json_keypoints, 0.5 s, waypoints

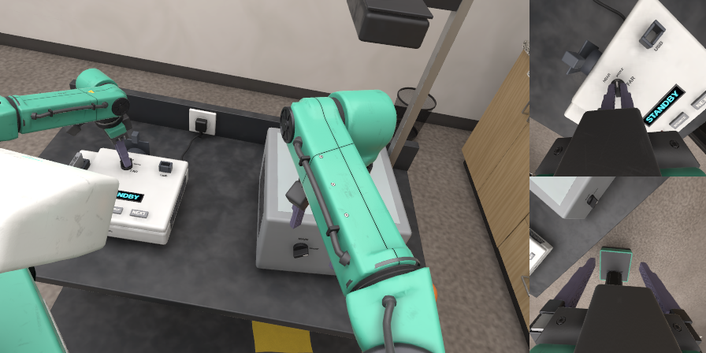R 484 11 1150, 0 0 -100, 0 -100 0, 80. L 408 573 904, 17 0 -99, -1 -100 0, 9. Camera 135 -199 1642, 52 51 -69, 78 -61 13
{"right": {"points": [484.6, 10.9, 1270.0, 484.4, 60.7, 1149.9, 484.3, -39.3, 1150.1]}, "left": {"points": [387.8, 573.2, 1022.4, 408.0, 558.8, 904.1, 408.2, 587.6, 904.2]}}

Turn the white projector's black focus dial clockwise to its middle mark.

{"right": {"points": [484.6, 10.8, 1269.7, 484.5, 60.7, 1149.7, 484.4, -39.3, 1149.8]}, "left": {"points": [388.5, 577.8, 1022.1, 405.9, 563.5, 903.8, 410.5, 583.0, 903.8]}}
